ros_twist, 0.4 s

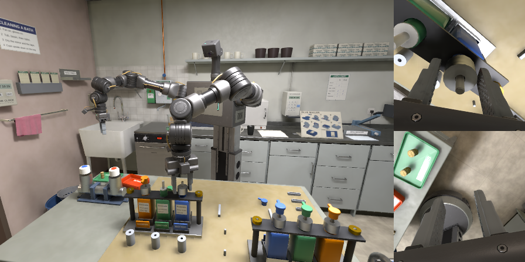R 578 -469 253, 0 1 -100, -25 -97 -1, 38. L 655 262 172, 0 0 -100, -86 50 0, 47. Base. Camera 1114 702 553, -75 -61 -25, -63 78 0

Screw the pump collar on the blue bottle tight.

right_twist: {linear: {x: 0.000, y: 0.000, z: 0.000}, angular: {x: 0.00, y: 0.00, z: 0.00}}
right_gripper: {position: 0.038}
left_twist: {linear: {x: 0.000, y: 0.001, z: 0.001}, angular: {x: -0.01, y: 0.00, z: 0.95}}
left_gripper: {position: 0.047}
cmd_vel: {linear: {x: 0.000, y: 0.000}, angular: {z: 0.000}}
